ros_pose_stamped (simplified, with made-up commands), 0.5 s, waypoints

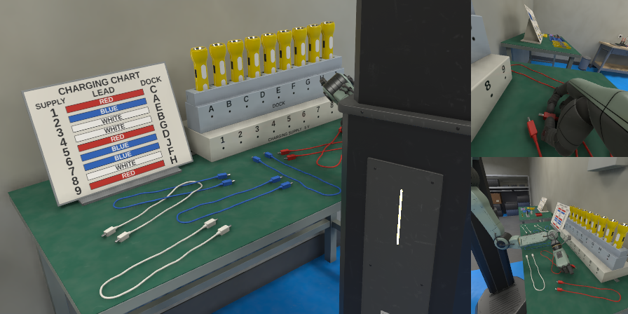R 482 441 -2, 23 36 -91, 85 -53 0, 0, tips 23 44 127, 30 70 130, 8 54 76, -14 51 68. Base. Camera -892 -285 599, 67 62 -40, 66 -75 -7
pose: {position: {x: 0.4821, y: 0.4414, z: -0.0017}, orientation: {x: -0.855, y: -0.471, z: -0.190, w: 0.104}}
gripper: {position: 0.0000}
thumb: {thumb_x: 0.0225, thumb_y: 0.0445, thumb_z: 0.1269}
index: {index_x: 0.0295, index_y: 0.0703, index_z: 0.1297}
middle: {middle_x: 0.0079, middle_y: 0.0543, middle_z: 0.0757}
ring: {ring_x: -0.0138, ring_y: 0.0505, ring_z: 0.0678}
base: {forward: 0.0000, left: 0.0000, turn_left: 0.000}

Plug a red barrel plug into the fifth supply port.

pose: {position: {x: 0.4806, y: 0.4425, z: 0.0147}, orientation: {x: -0.852, y: -0.477, z: -0.189, w: 0.105}}
thumb: {thumb_x: 0.0265, thumb_y: 0.0615, thumb_z: 0.1179}
index: {index_x: 0.0286, index_y: 0.0532, index_z: 0.1187}
middle: {middle_x: 0.0079, middle_y: 0.0545, middle_z: 0.0758}
ring: {ring_x: -0.0138, ring_y: 0.0516, ring_z: 0.0677}
